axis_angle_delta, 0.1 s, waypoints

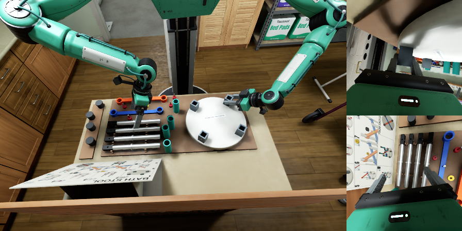R 517 -267 182, 30 -40 -87, -95 -21 -23, 110. L 399 186 68, -54 -62 -58, 75 -66 0, 34. Base. Camera 916 -107 766, -54 0 -84, 8 100 -5

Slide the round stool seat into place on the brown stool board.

right position: -5.4 -4.6 0.0; rotation: -0.58 0.47 -0.66 15.9
left position: 0.0 0.1 0.0; rotation: -0.56 -0.06 0.83 0.9; gripper: 0.0
base: 0.0 0.1 0.0
